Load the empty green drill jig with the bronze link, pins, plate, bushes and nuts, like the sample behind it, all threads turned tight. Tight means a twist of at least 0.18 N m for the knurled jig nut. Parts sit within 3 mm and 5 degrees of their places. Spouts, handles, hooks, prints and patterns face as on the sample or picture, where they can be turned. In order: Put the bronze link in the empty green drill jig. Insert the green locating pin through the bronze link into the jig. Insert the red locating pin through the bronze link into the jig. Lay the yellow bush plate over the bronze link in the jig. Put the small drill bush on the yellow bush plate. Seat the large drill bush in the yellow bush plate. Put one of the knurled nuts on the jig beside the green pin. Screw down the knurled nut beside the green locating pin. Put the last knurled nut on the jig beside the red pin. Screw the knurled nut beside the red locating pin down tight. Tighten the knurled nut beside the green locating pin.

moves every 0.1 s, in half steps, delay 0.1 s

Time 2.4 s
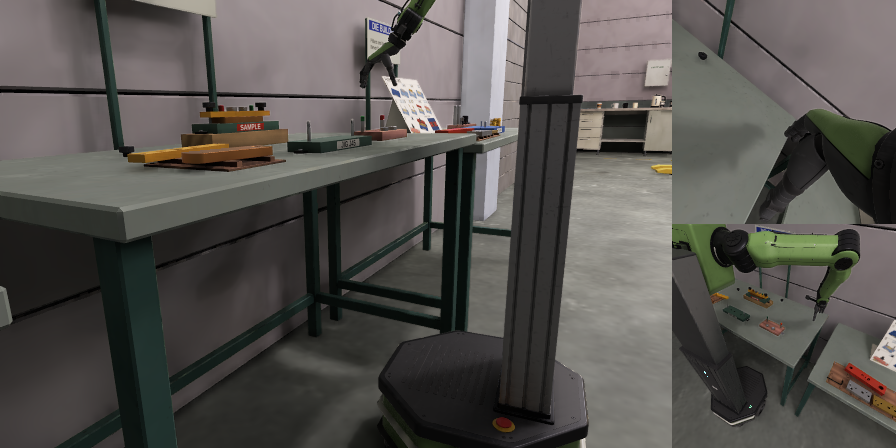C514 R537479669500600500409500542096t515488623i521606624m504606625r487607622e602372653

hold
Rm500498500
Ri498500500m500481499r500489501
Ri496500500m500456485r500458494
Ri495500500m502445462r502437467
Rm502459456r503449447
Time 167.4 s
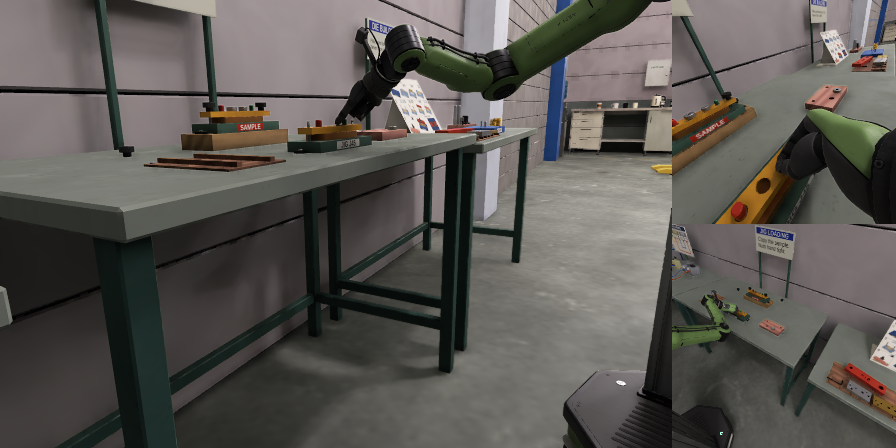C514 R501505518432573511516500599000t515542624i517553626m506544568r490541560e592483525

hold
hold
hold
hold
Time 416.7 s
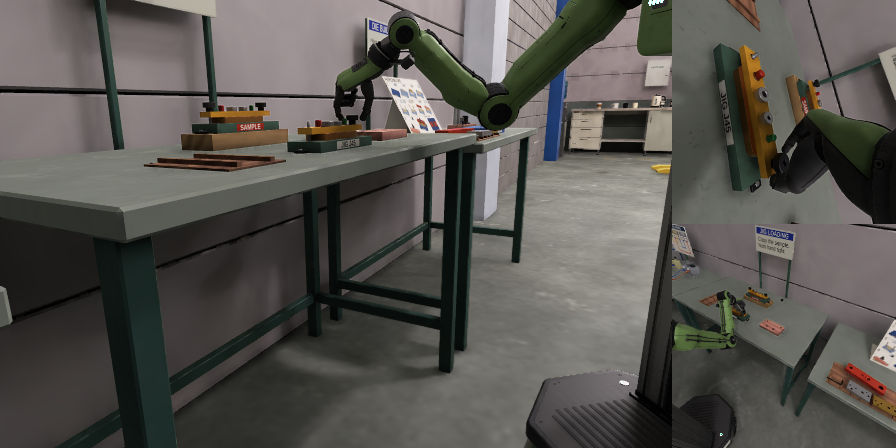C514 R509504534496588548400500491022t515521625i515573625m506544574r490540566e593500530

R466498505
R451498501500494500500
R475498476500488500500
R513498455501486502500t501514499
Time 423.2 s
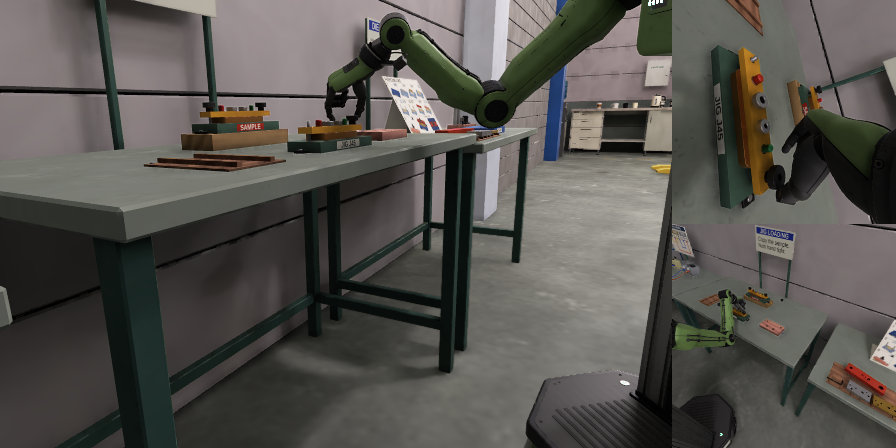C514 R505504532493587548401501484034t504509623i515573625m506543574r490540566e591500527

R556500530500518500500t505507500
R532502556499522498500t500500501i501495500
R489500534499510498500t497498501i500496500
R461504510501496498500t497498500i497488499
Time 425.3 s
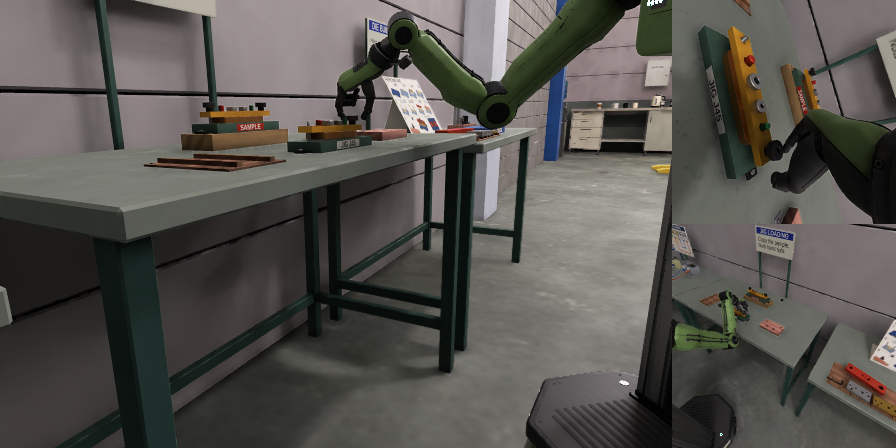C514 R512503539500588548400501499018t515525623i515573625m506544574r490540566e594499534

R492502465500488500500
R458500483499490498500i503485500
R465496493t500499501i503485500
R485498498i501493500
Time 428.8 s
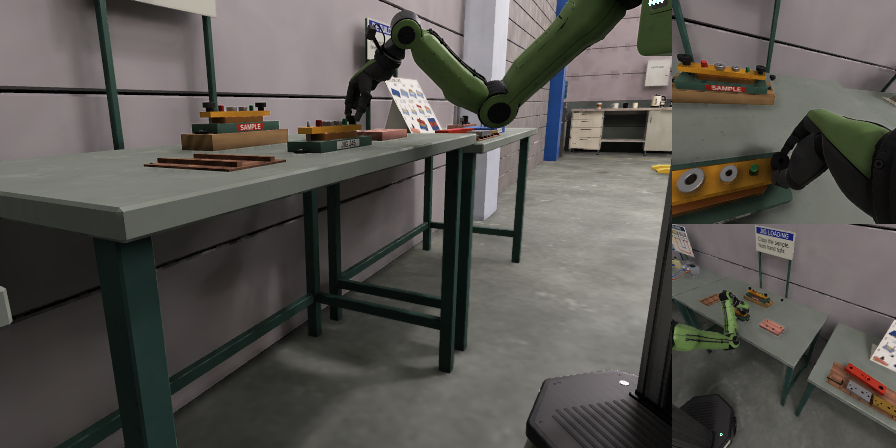C514 R510503535472595485455500589014t515526625i515568626m506543574r490540566e595499536

Rt502528490i504475490m500500498r500500498
Rt505543479i507461479m500500497r500500497
R498498499502494493500t507545476i509458477m500500497
R496498499510482483500t507545476m500500497r500500497
R491498498513474478500m500500497r500500497
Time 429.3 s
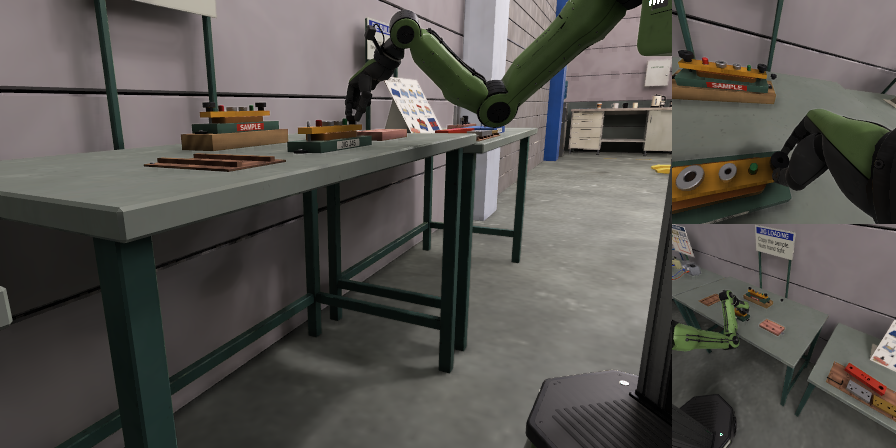C514 R510504536476596486452501588010t515530624i515566625m506544571r490540563e594499535

R491498498515470479500m500500497
R491498498514470482500t505543477m500500497r500501497
R491498496514470484500
R493498496515470486500m500500497r500501497
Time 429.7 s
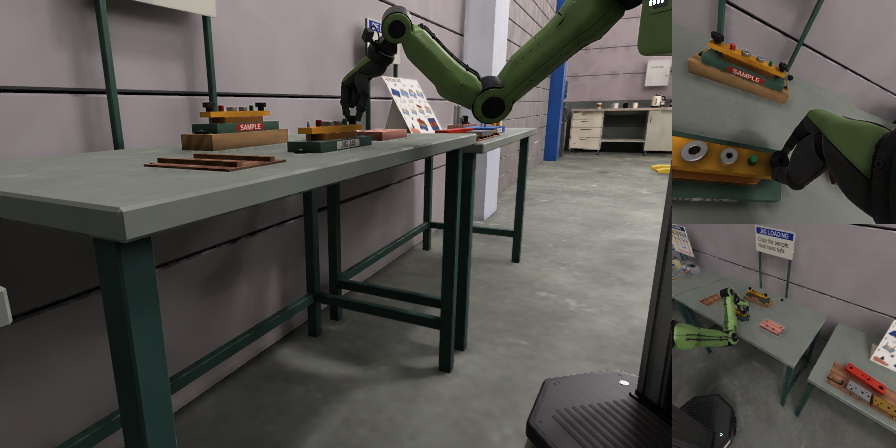C514 R510504536493600493435501576010t517530624i515566625m506544567r490541559e590496533

R493498496513470488500
R492498494513470488500t504543477i509458476m500500497r500501498
R492498494513468488500
R492498494512476492500
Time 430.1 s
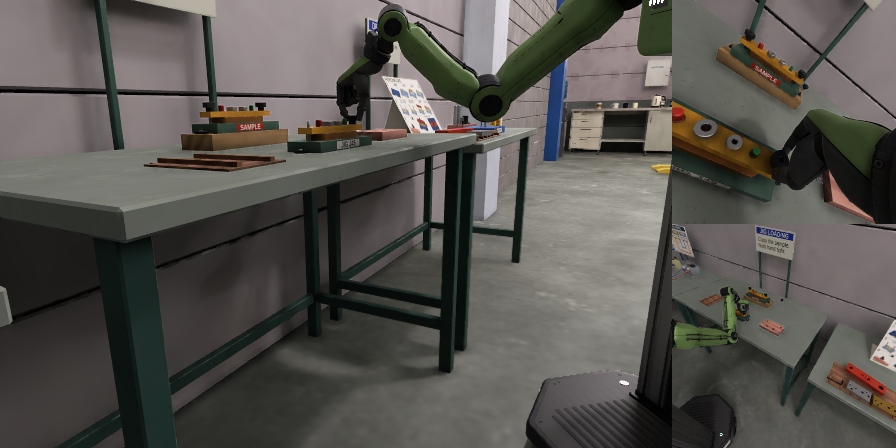C514 R510504536503600503420501560010t517530624i515566625m506544564r490542557e589495532

R495498495505488496500m500501499r500501499
R495498497502496499500
hold
hold
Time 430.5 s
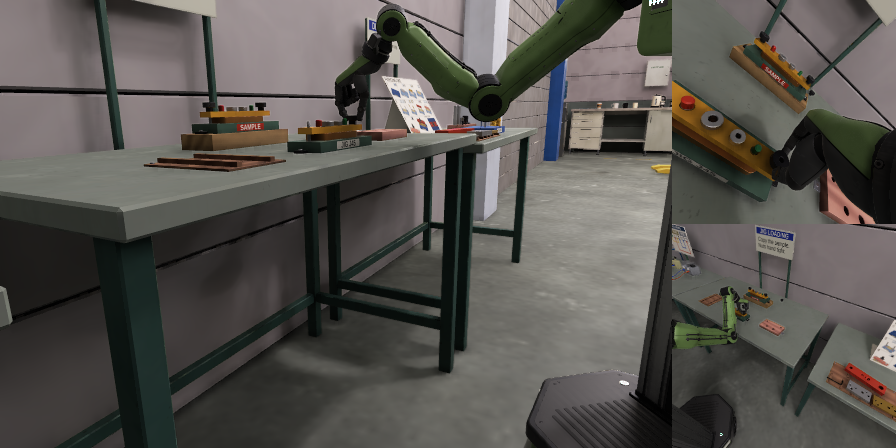C514 R509504536506600507416501554010t516530624i515565625m506545563r490543556e588495531

R495498495506486498500
R494498493513474494500
R494498493514470492500
R494500493515470494500
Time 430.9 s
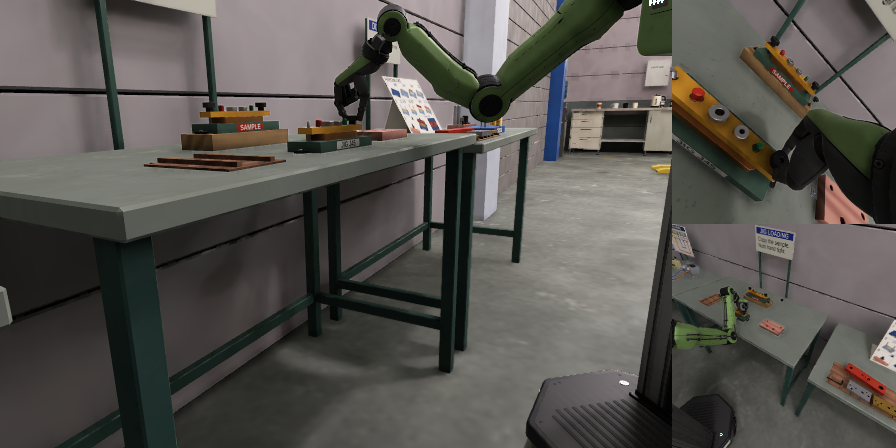C514 R509504536508599514410501544010t516530624i515566625m506545563r490543556e588496531

R495500491515470496500
R495498491517470495500
R495500491517468495500
R497500490518468497500
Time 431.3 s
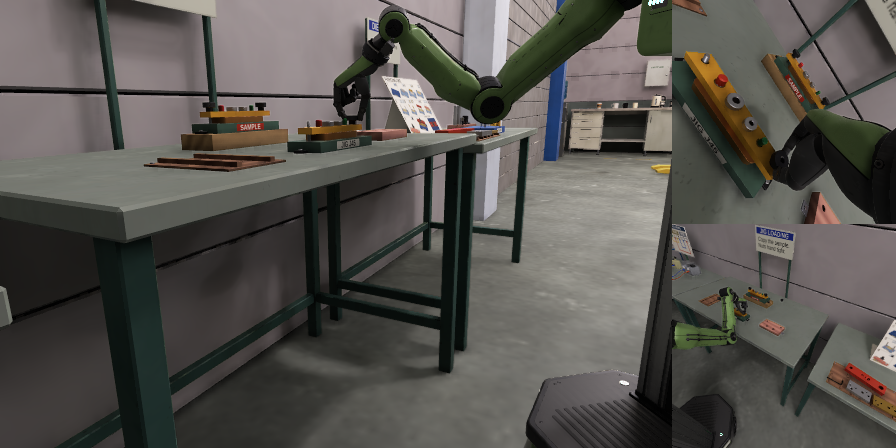C514 R509504536507596528403501524010t515530624i515565625m506545563r490543556e589496530

R497500490518470499500
R497498490518470499500
R499498490520470499500
R499500490519472501500
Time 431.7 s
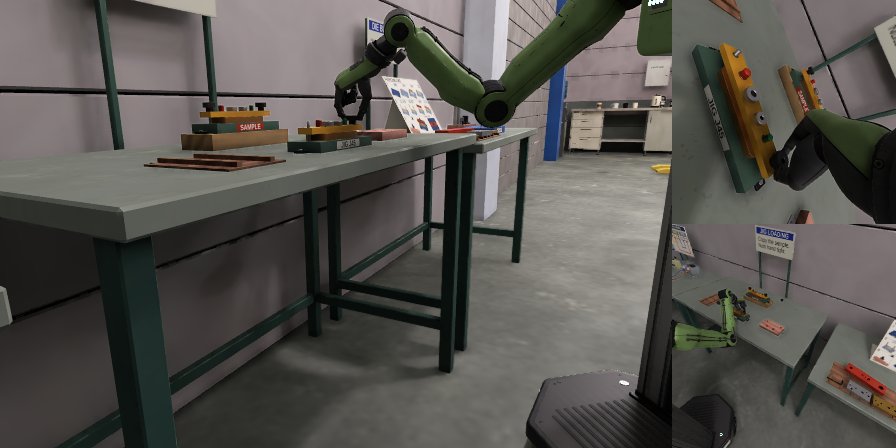C514 R509504535501591542400500502010t513530624i515565625m506545563r490543556e591499530

R499498490513482501500
hold
hold
hold
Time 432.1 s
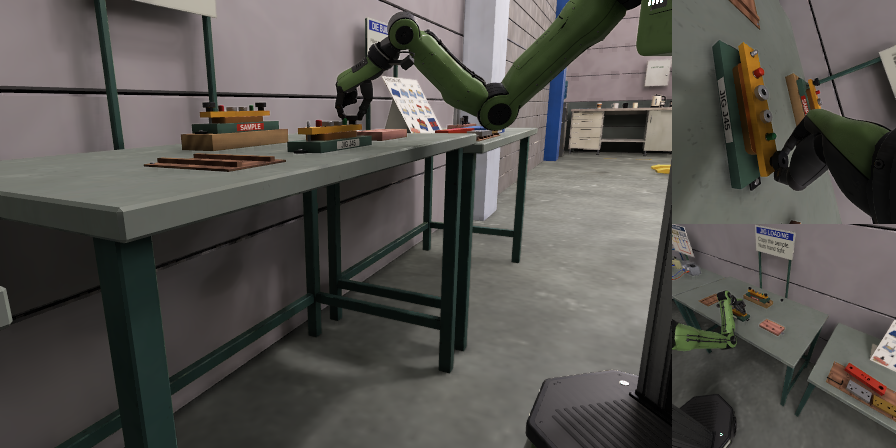C514 R509504535496588548400501492010t513530624i515565624m506545563r490543556e593500531

R499500498
hold
R499498496
hold
Rt505528489i505473489
Rt501505499i501495499
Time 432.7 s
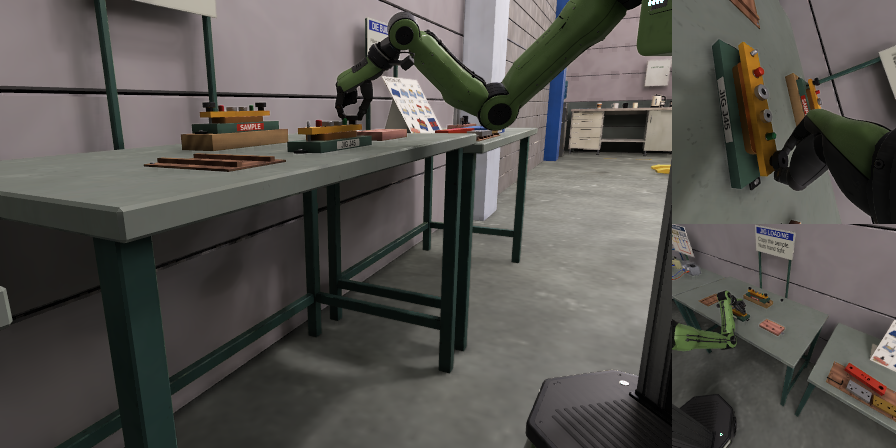C514 R509504535496587548400500492010t513530624i515565624m506545563r490543556e593500531

Rt500499500i500501500
Rt500498500i500503500
Rt500498499i500503500
Rt501493499i500506500m500500502r500499502
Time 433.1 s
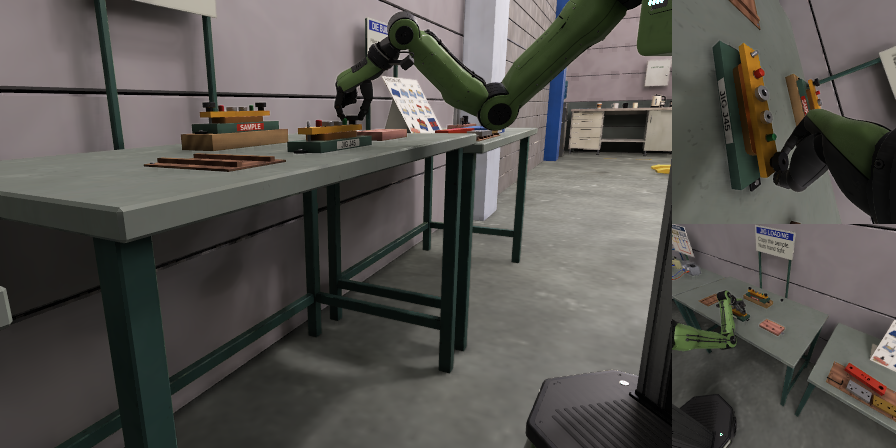C514 R509504535496587548400500491015t512526624i515568625m506545563r490543556e593500531

Rt502492500i500507501m500499506r500499505
Rt502494500i500504500r500499505
Rt502499500i500500501m500500506r500499505
Rt501501500i500499500m500500506r500499505
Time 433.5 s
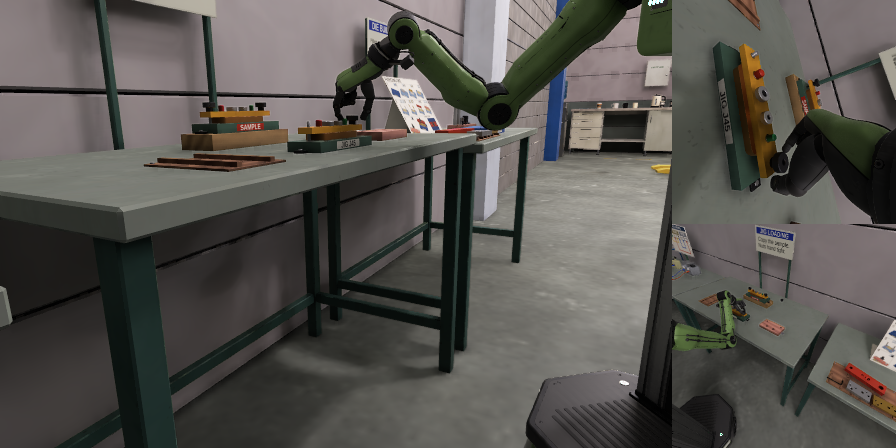C514 R509504535496587548400500491025t514519624i515574625m506544568r490542560e593500530

Rr500499504
Rm500500502r500499503
Rm500500501r500499502
R499496498t500498500i500502500m500500501
R499484496
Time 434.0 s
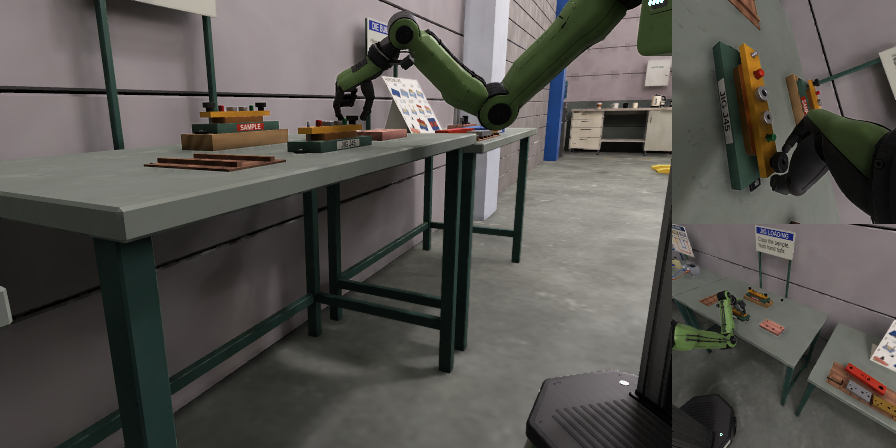C514 R509504535496587548400500491023t515520624i515573625m506544573r490540565e593500530

R498466501498504501500i500502500
R498448515498510501500
R497442534494520502500
R494456555490532503500
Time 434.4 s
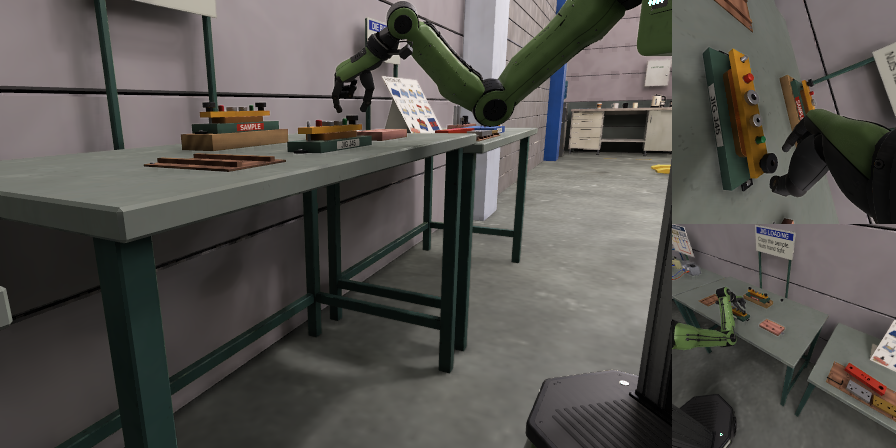C514 R508497536498588548400500495026t514519624i515575625m506544574r490540566e590497531

R495472572489540505500
R494478578487542506500
R495478580487542506500
R495478580487542506500
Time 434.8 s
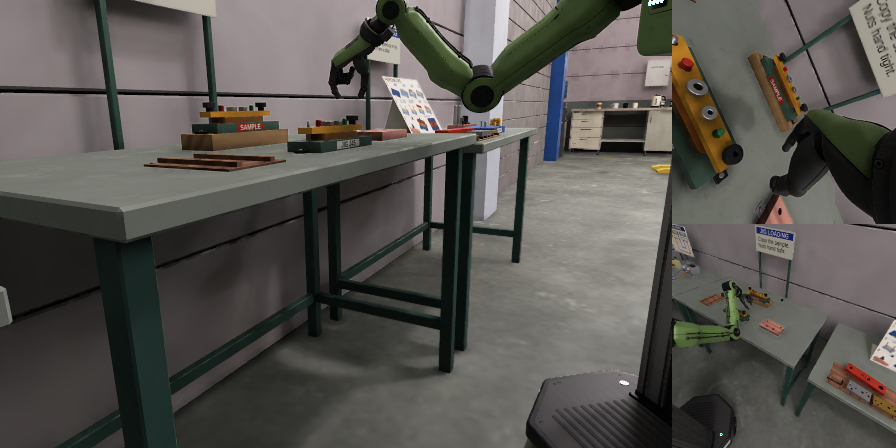C514 R507489551508592538403498526026t514518624i515576625m506544574r490540566e585486539

R494480583487542506500
R495478586487542506500
R496478584487538506500
R496480578489532505500
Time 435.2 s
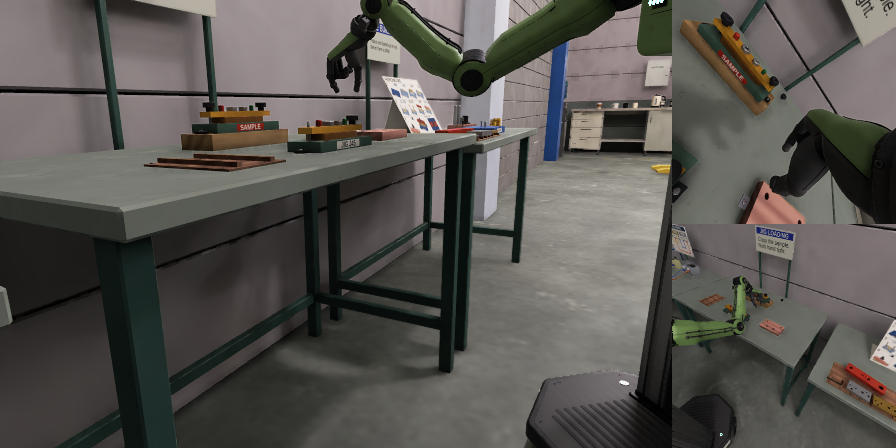C514 R506485567514596526415498552026t514518624i515576625m506544574r490540566e582479543

R497484565491526505500
R500490546493518504500
R501494525497510503500
R501496510
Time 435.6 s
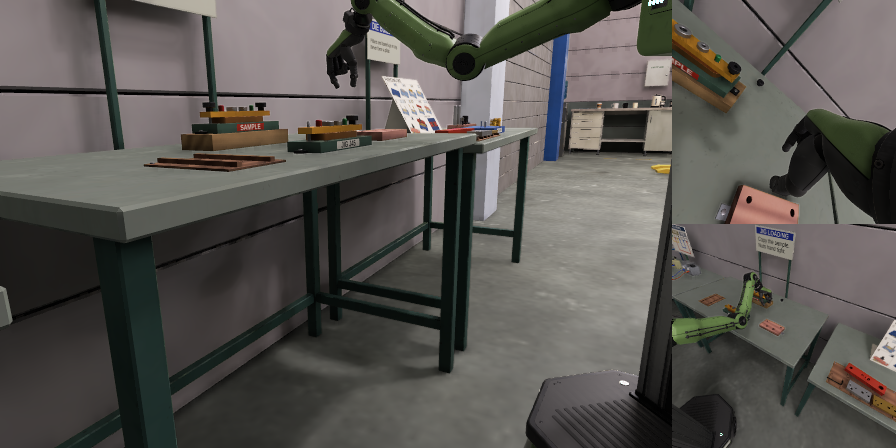C514 R506482580515598515427501568026t514518624i515576625m506544574r490540566e580470547

hold
hold
hold
B501500499
B507500498
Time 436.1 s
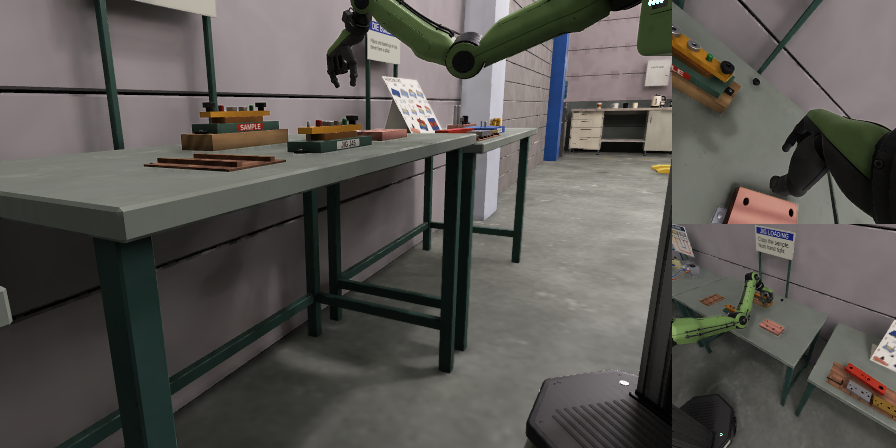C514 R506482582515598515428501569026t514518624i515576625m506544574r490540566e580470548

B517500495
B528500492
B537500490
B545500487
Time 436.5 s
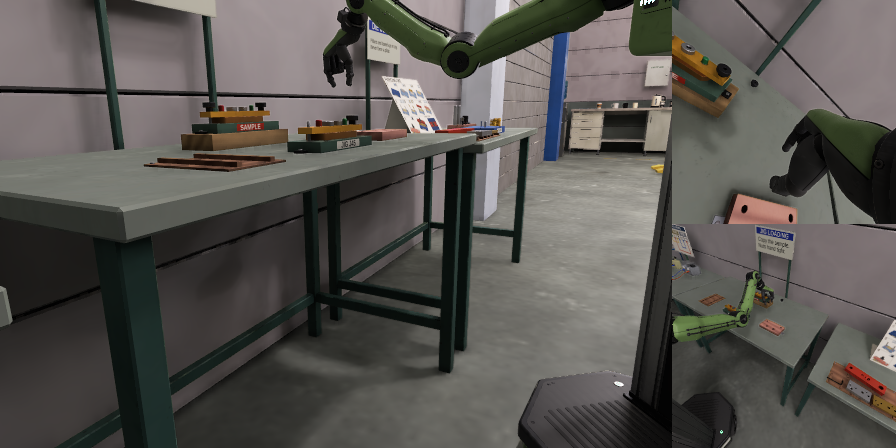C514 R502481583515598515429500570026t514518624i515576625m506544574r490540566e575470548

B552499484
B558499482
B562499482
B566499481
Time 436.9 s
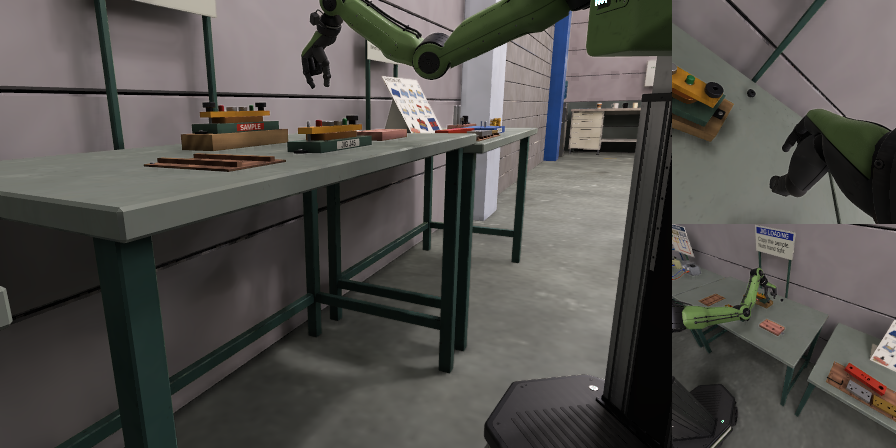C514 R485481587516598514432500574026t514518624i515576625m506544574r490540566e557470549

B568499480
R501500502 B569499480
B567499479
B565499480
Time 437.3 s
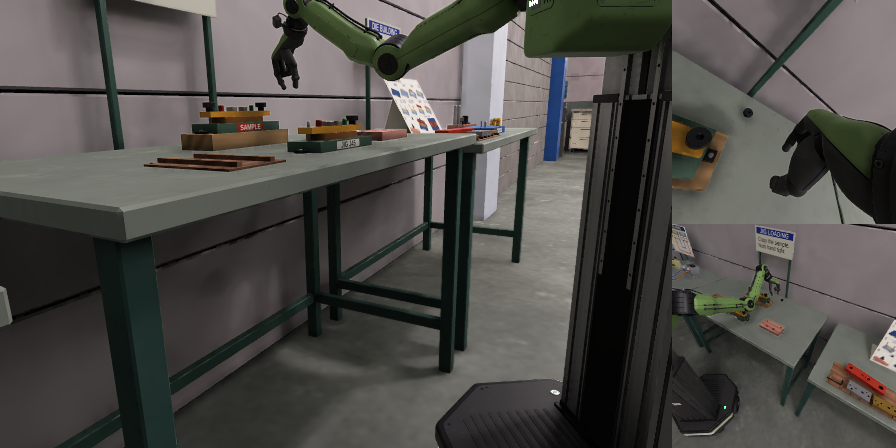C514 R461482594517598513437501578026t514518624i515576625m506544574r490540566e528470551

B560499481
R501500497 B554499483
B548499486
B540499489
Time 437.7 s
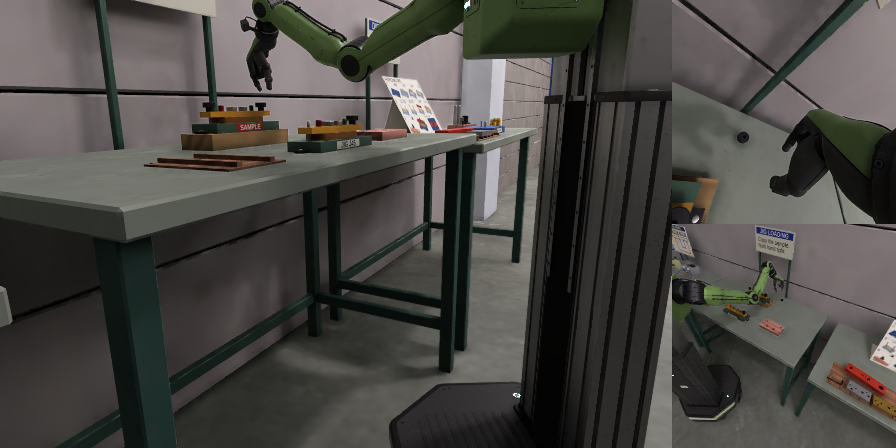C514 R444482602518598512442501581026t514518624i515576625m506544574r490540566e509470555

B531500491
B521500494
R504496500 B511500497
hold
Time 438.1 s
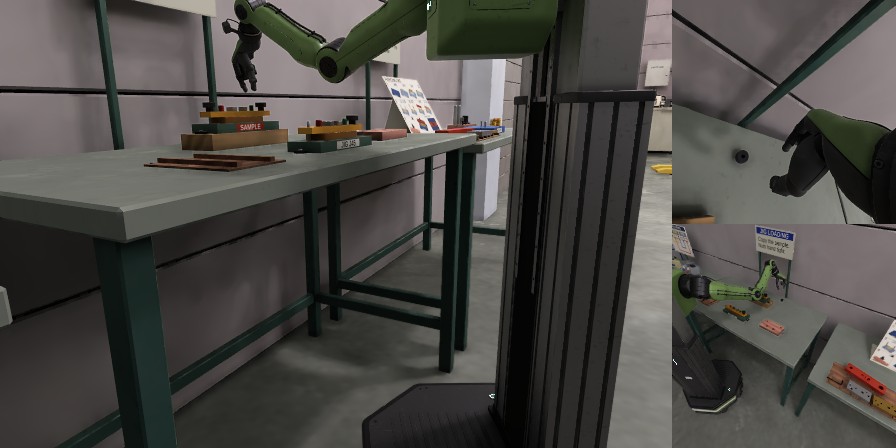C514 R435482605518598511444501583026t514518624i515576625m506544574r490540566e501470556

hold
hold
hold
hold
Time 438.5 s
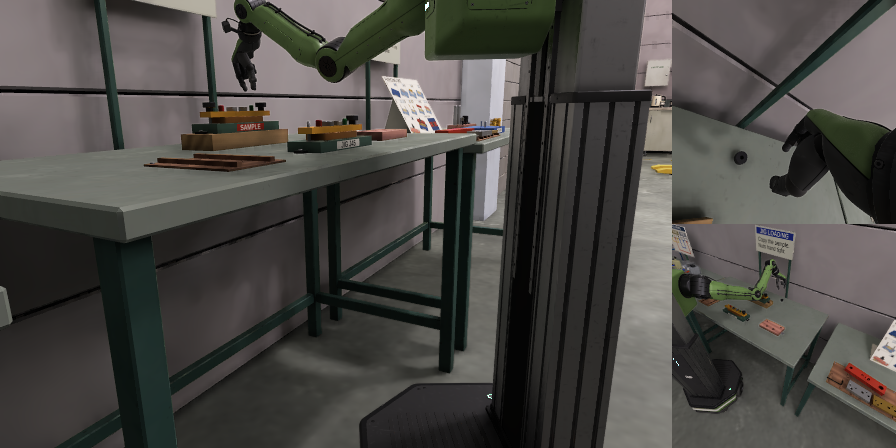C514 R435482605518598511444500583026t514518624i515576625m506544574r490540566e501470556

hold
hold
hold
hold
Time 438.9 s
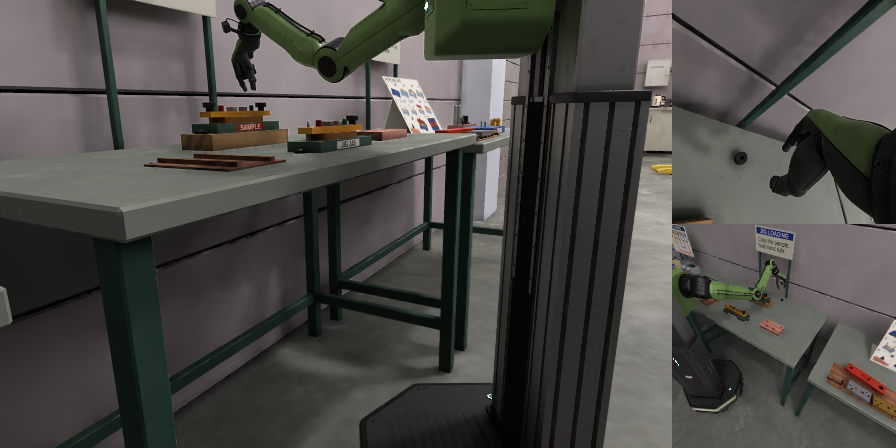C514 R435482605518598511444500583026t514518624i515576625m506544574r490540566e501470556

R496512500
R490528503500498500500
R481554507500496500500
R473576509500494500500
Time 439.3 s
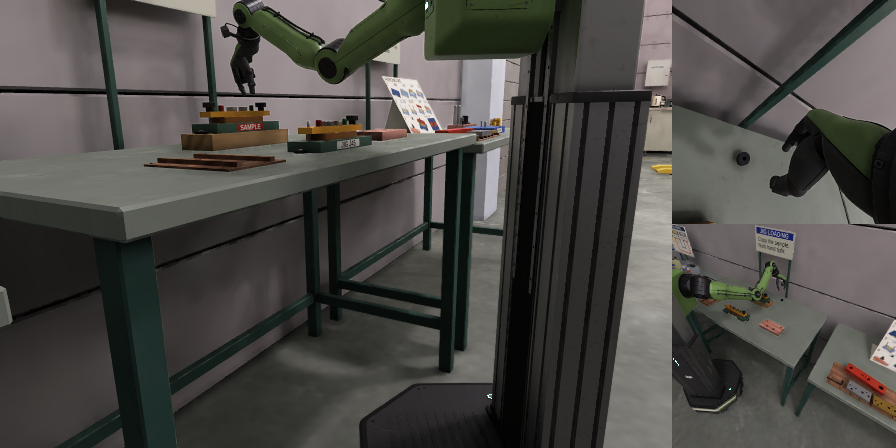C514 R434486606518598512443500582026t514518624i515576625m506544574r490540566e501471556

R469592509500492500500
R471596508500490500500
R480588506500492500500
R490574503501494502500
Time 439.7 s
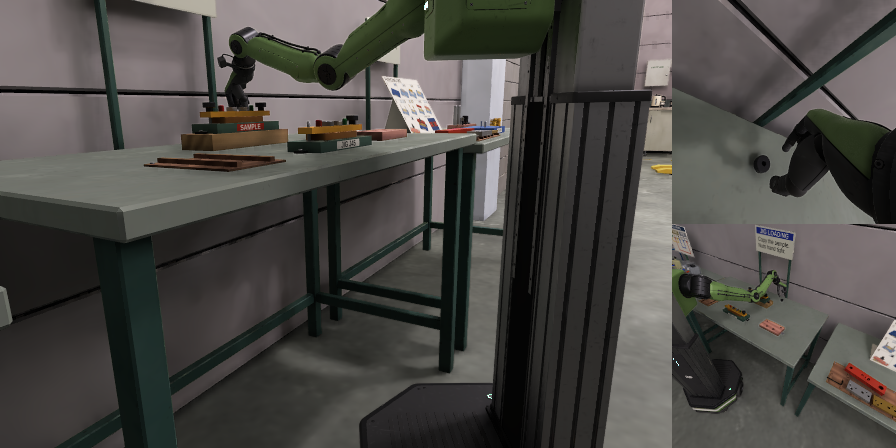C514 R428506608517598512438501578026t514518624i515576625m506544574r490540566e500474553

R496552500
R498534501
R500518500
hold
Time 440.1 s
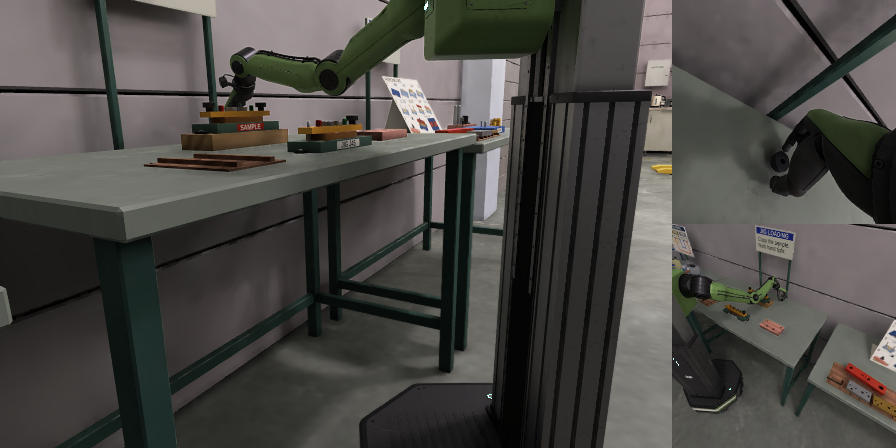C514 R427516608517598513437501577026t514518624i515576625m506544574r490540566e501478551

hold
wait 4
R498500501t501503500i501497500
R496498502500498500500t501513498i501486498m500500498r500500498
Rt500504500i500495499m499500500r501500500
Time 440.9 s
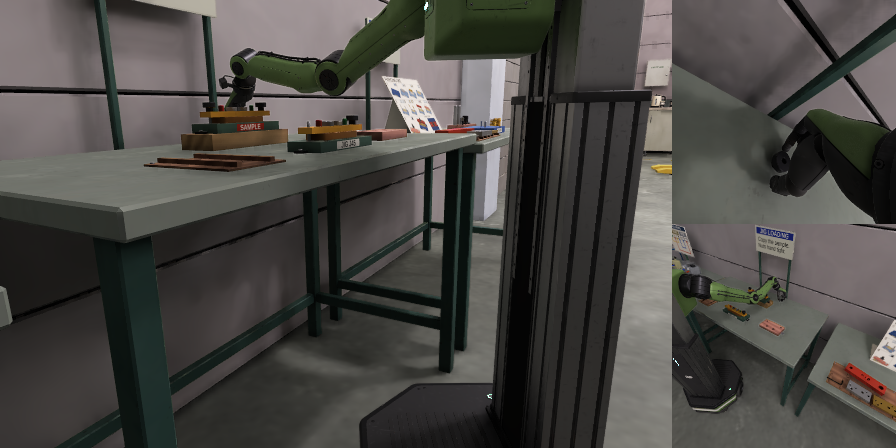C514 R427516608516598513436500577024t515520624i515574625m506544574r490540566e501478551

Rt501515498i501486497m500500498r500500498
Rt500495501i499506501m500500501r500500501
Rt500494501
Rt500492501i499507501
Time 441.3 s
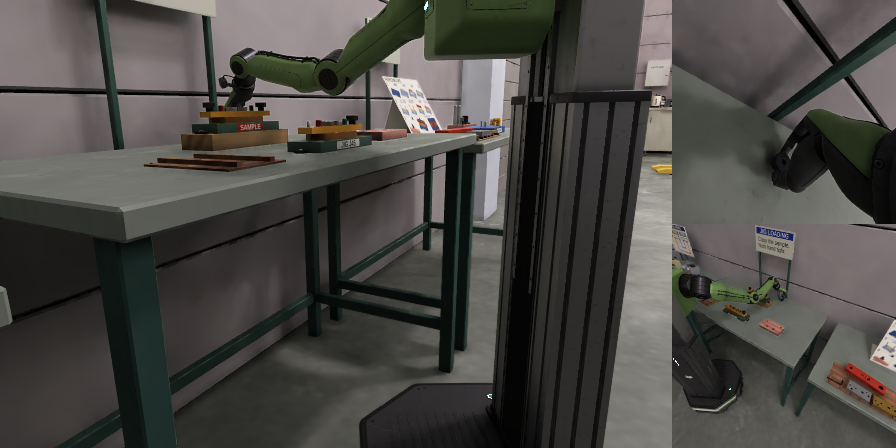C514 R426516608516598513436500577016t515525624i515569625m506543573r490540565e500477551

Rt500497500i500502500m500500501
hold
Rt500501500i500499500
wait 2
Rt500505500i500495500
hold
Rt500505500i500495500
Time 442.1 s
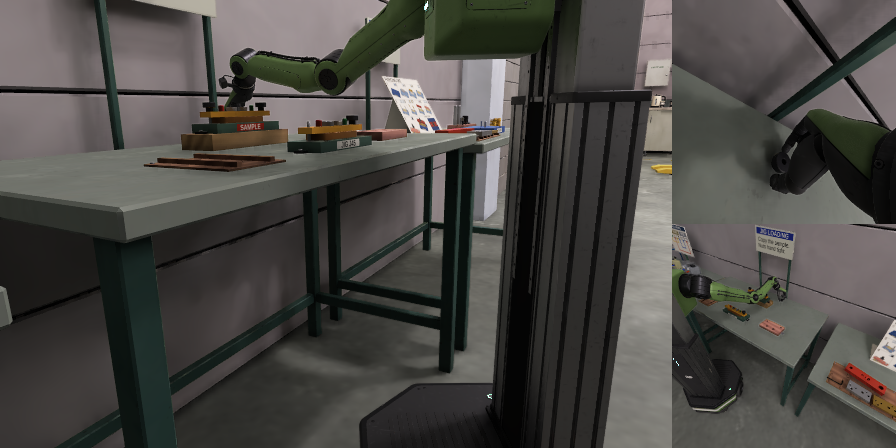C514 R426516608516598513436500577021t515522624i515572625m506543574r490540566e500477551

Rt500504500i500495500
Rt500504500i500495500
Rt499500500i500498500
Rt500507498i501492498m500500499r500500499
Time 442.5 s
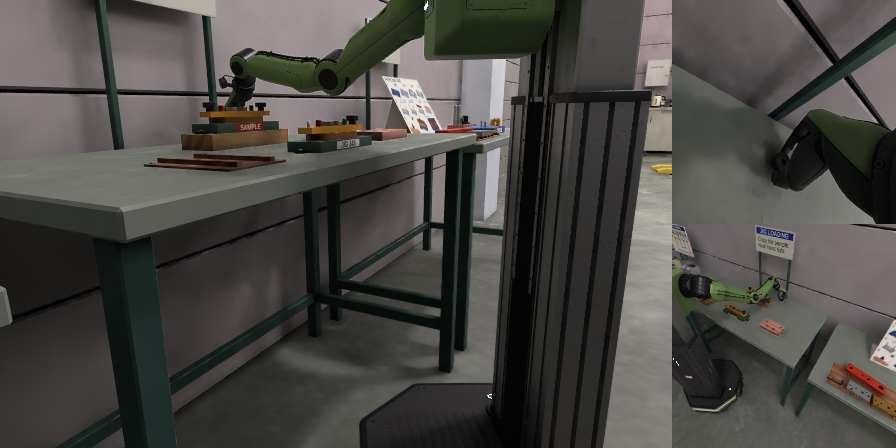C514 R426516608516598513436500577014t515526625i515567626m506543574r490540566e500477551

Rt501515495i502485495m500500497r500500497
Rt502521494i503481494
Ri503482494m500500497r500500497
R499500498i503481494m500500497r500500497
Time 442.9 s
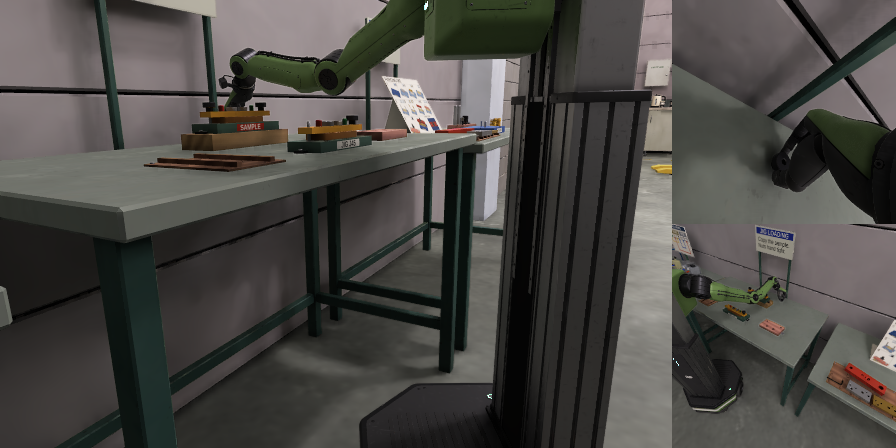C514 R426516608516598513436500577012t515528624i515565625m506544572r490540563e500477551

Rm500500497
Rm500500497r500500497
R500500500
Rt503520494m500500497r500501497
hold
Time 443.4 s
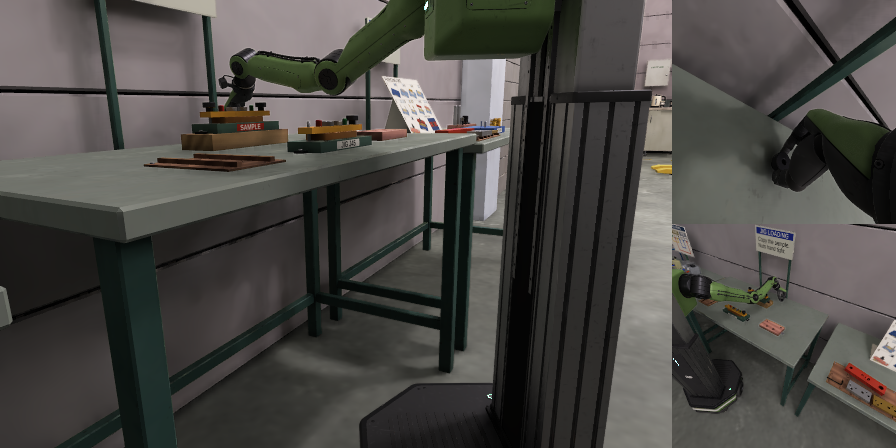C514 R426516608516598513436500577012t515528624i516565625m507544567r490540559e500477551

Rm500500497r500501498
R500494500
R500484500
R500464500m500501498r500501499
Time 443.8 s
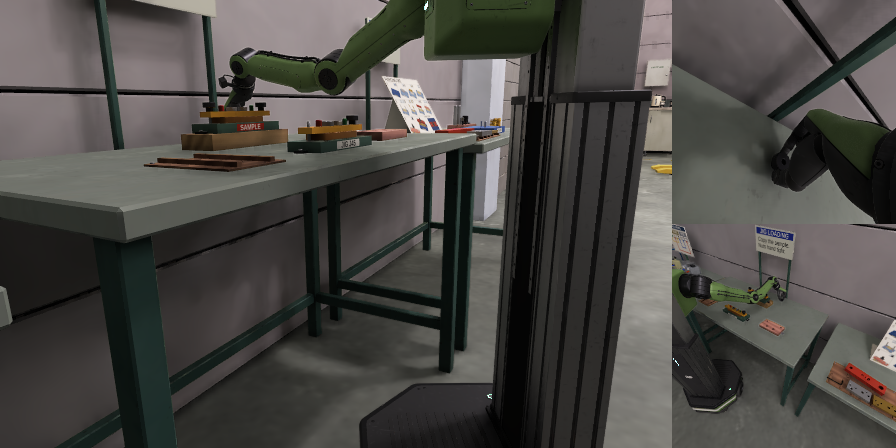C514 R426515608516598513436500577012t515528624i516565625m507544564r490541557e500477551

R500442500
R500428500
R500422500
R500420500500498500500
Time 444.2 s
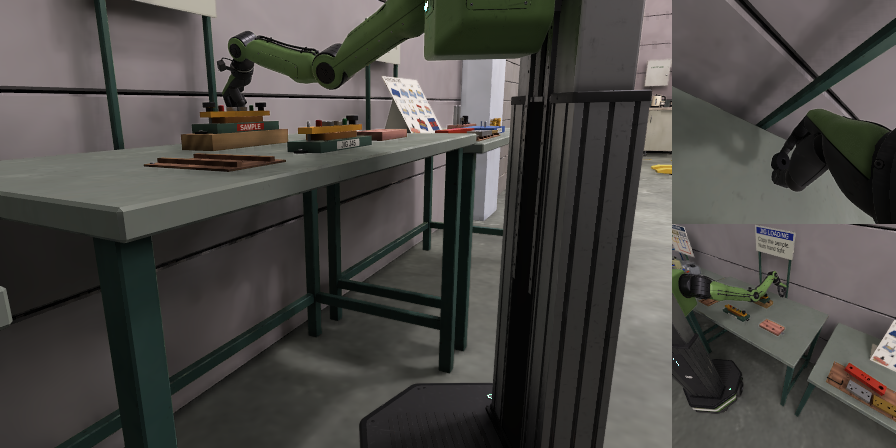C514 R426501608516598513436500577012t515528624i516565625m507545563r490542556e499472553

R500420500500494500500
R499422498500494500500
R502426499500494500500
R502438499499494498500
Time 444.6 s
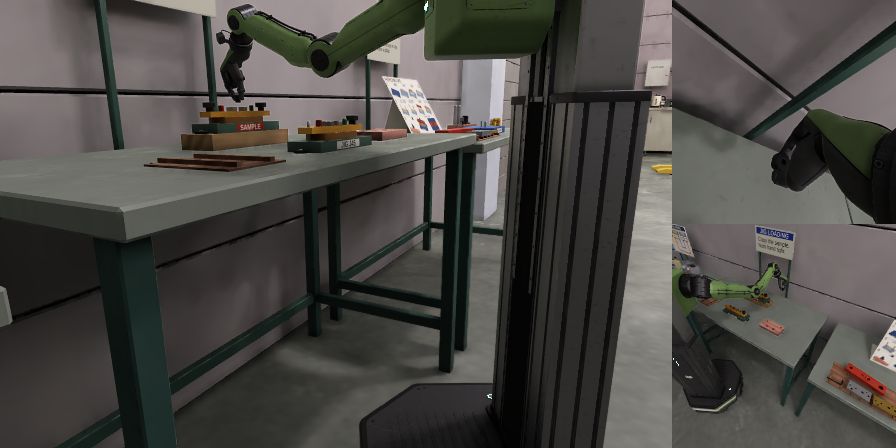C514 R426486608516598514433500574012t515528624i516565625m507545563r490542556e496467554

R500456500499494498500
R500476500500496500500
R500490500
hold
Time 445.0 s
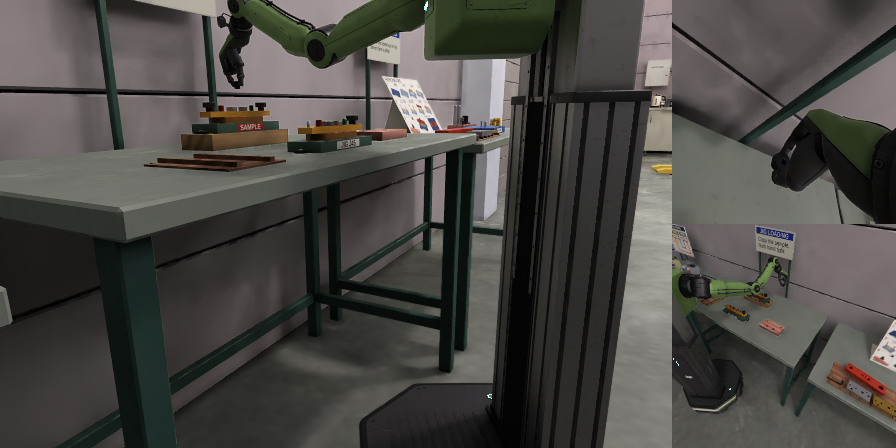C514 R426478608516598514431501572012t515528624i516565625m507545563r490542556e495462554

hold
hold
B498500502
B492500509
B483500518
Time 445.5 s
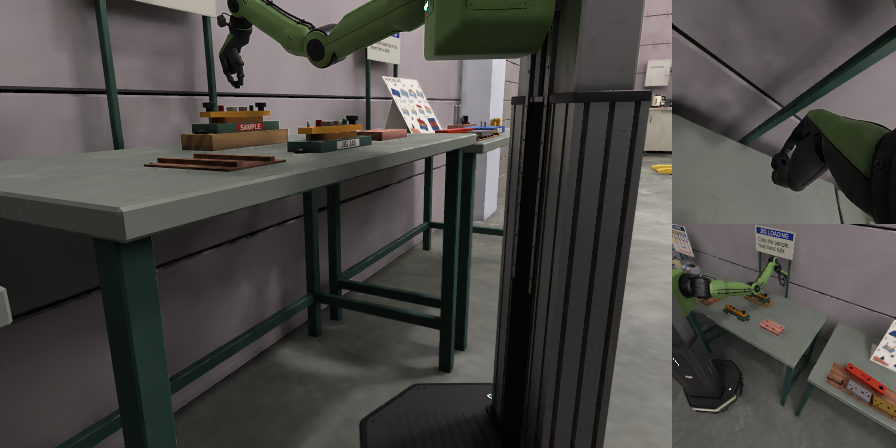C514 R426478608515598514431501572012t515528624i516565625m507545563r490542556e495461554

B474499528
R505496496 B466499537
B458498545
R501498497 B452498552
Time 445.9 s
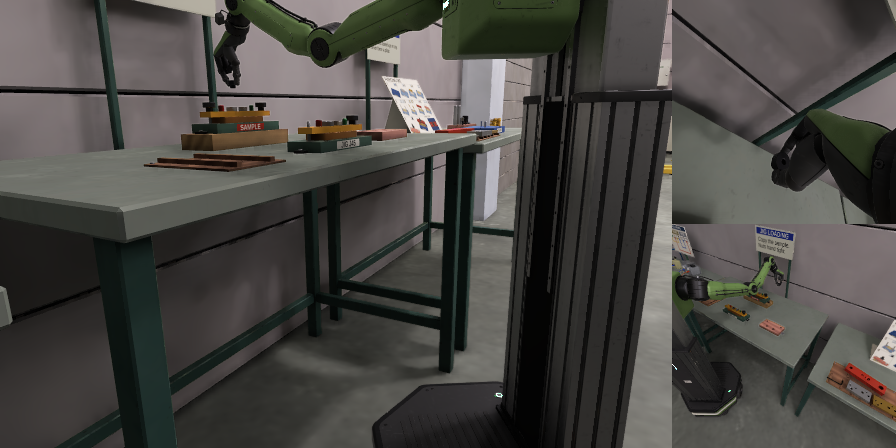C514 R425478596514598515425501566012t515528624i516565625m507545563r490542556e498462548

B446497559
R502498499 B440496564
R501498498 B436496568
B433496571
